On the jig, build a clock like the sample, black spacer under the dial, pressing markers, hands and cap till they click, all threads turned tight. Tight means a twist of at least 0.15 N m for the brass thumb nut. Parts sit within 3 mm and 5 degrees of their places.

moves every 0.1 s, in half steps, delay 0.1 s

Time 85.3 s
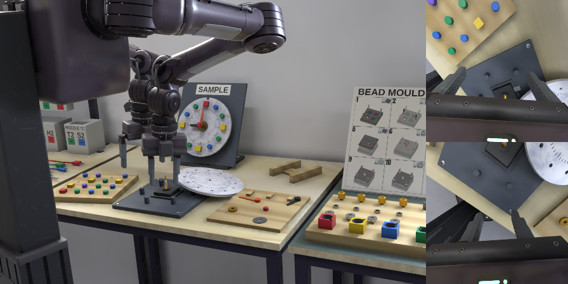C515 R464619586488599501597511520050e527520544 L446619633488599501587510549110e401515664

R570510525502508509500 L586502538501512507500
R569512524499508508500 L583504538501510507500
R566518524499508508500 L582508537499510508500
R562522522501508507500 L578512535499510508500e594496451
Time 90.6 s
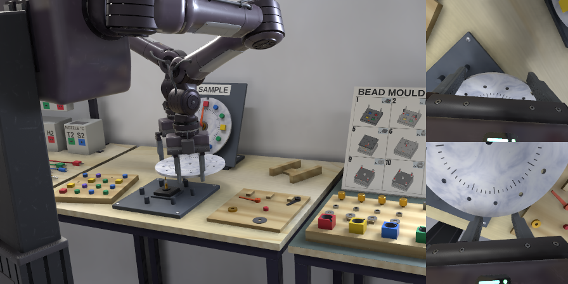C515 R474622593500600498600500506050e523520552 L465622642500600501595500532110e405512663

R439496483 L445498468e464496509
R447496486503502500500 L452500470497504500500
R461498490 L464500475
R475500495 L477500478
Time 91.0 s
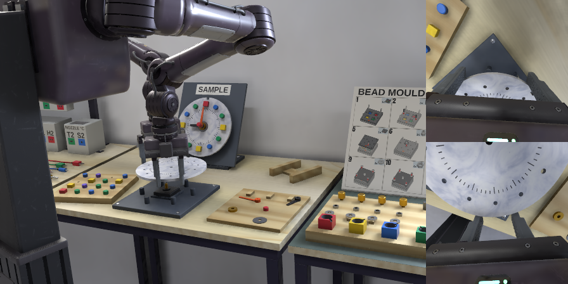C515 R461622589500600498600500504050e519523556 L453622638500600500595500531110e397512665

R486498499 L489500483
L497498487
hold
hold
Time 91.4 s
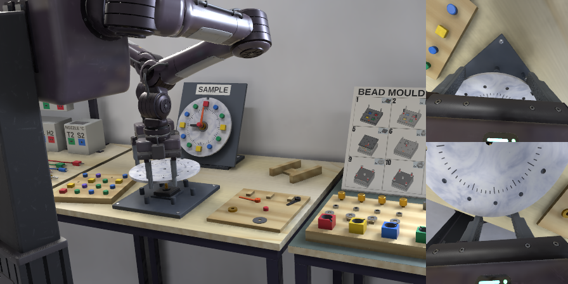C515 R459622588500600498600500504050e518524556 L451622637500600500595500531110e396512665

R500506503 L501506489
R500516503 L501516489
R500524503 L501522489
R499526506 L501524489
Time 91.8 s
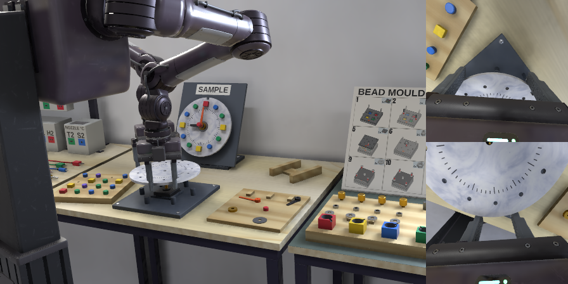C515 R459624588500600498600500504050e518525556 L451624637500600500595500530110e397513665

R499524506 L501524489
R499520506 L501520489
L501510489
R498500504
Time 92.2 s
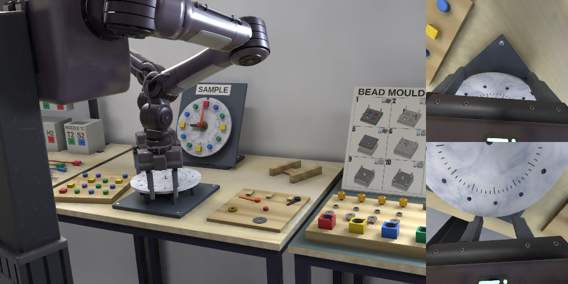C515 R459631588500600498600500504050e517529556 L451630637500600500595500530110e398516664

hold
L501498489
R499498506
R499502506 L500504490
R501504504 L500508490
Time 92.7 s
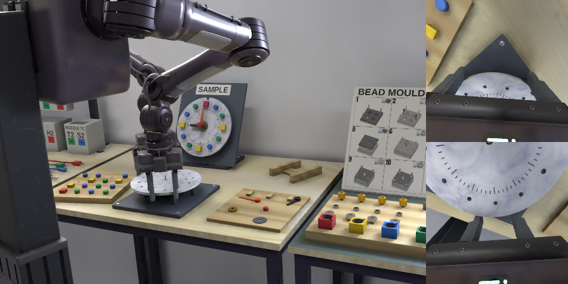C515 R459631588500600498600500504050e516529556 L451631637500600500595500530110e399517664

R501504504 L501506489
R499502506501500502500 L501504489
R498502504501502502500 L501502489
R497502505 L501502489497504500500
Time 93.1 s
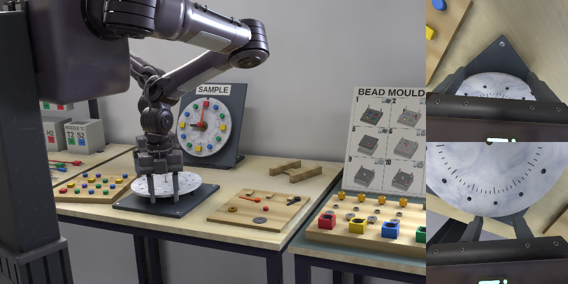C515 R459632588500600498600500504050e516530556 L451632637500600500595500531110e399518664

R498502504 L501502489
R499504506 L500504490
R499506506e497496505 L500508490
R501508504 L501510489
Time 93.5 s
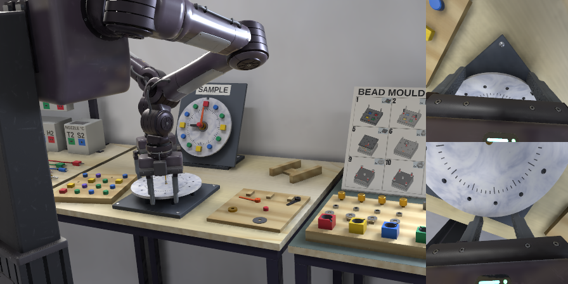C515 R459634588499600498600501503050e516530556 L451634637500600500595500530110e399518664

L501504489
hold
hold
R501498494 L497498497
R501496486 L495496504
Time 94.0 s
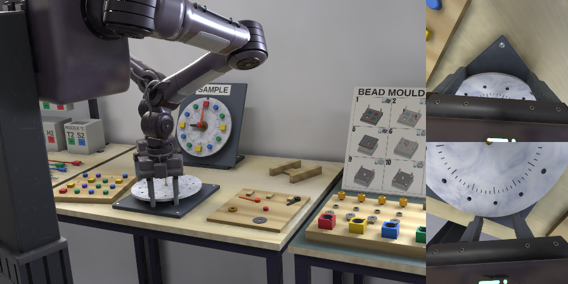C515 R459635588499600498600501503050e516530556 L451635637500600500595500530110e399519664

R502482483 L494484508500500500500
R503468485502500499497 L495468509
R517462483502504499500 L484460515496498498500
R536460481500508500500 L469460523492496496500
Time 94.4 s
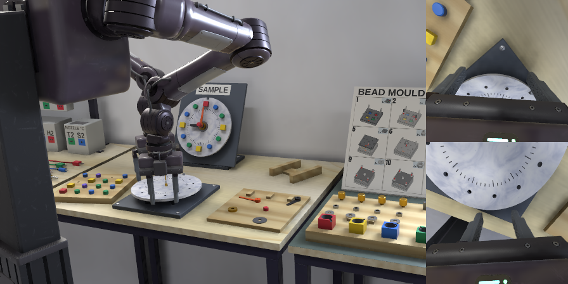C515 R460630585500600499600500503050e519527553 L450630639500600499595500530110e394515665

R559466475500516500500 L454458535484494493500e413466507
R579474467500524500500 L443454544477492488500
R595482461500532500500e552468416 L435452550470490486500
R602488458500538500500e548466407 L429452553466488484500
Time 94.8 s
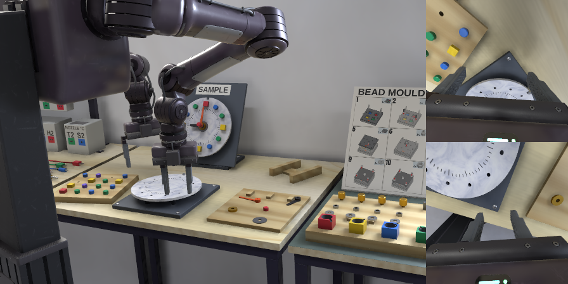C515 R475624579500600500599500488047e530521538 L439621648508599485594498535110e370509665

R605496455500540500500 L428454557463486484500
R607502454500540500500 L428456557465486485500
R607510457500540500500 L434460552470490488500
R605514458499536498500 L443468547476492493500
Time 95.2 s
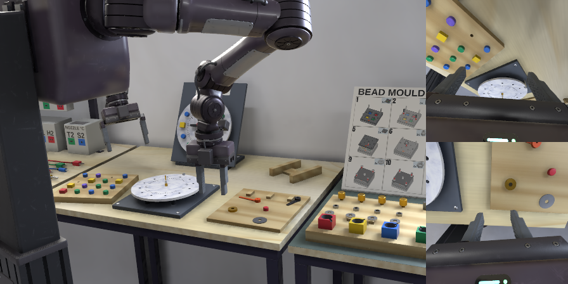C515 R498623570499600500591500458047e537516515 L423611661522589461589498545110e352507658

R592522461499530498500e504490442 L455480537483496495500
R576528466502524499500 L466490525490498498500
R552532478502514499500 L482496512
R529532484500508500500 L494498502
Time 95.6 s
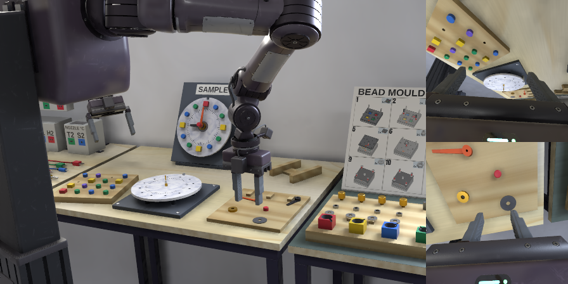C515 R517629562500600500580500440047e537516505 L414607669526584452588500548110e351506658

R512518493
hold
R500500500
hold
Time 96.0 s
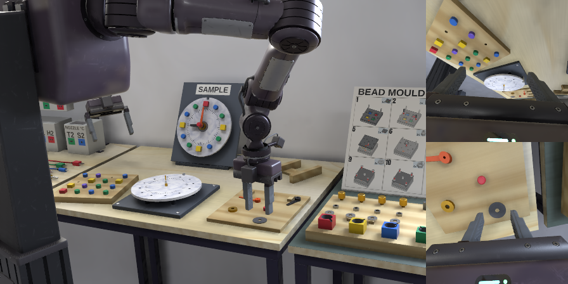C515 R520632561500600500579500438047e537517504 L414607669526584452588500548110e351506658

hold
hold
L501498494
hold
L502498496
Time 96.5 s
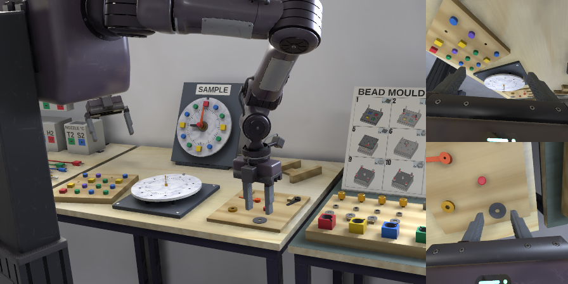C515 R520632561500600500579500438047e537517504 L414607669526584452588500548110e351506658

hold
hold
R500498497
R500506497
R500524497
